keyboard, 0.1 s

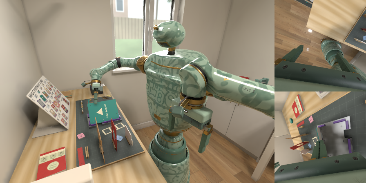R -279 419 799, 8 78 -63, -32 61 72, 1. L 161 305 346, 1 100 1, -55 0 83, 110. Base. Camera 555, 0 39 92, 100 -1 0

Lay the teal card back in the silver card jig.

R> z25
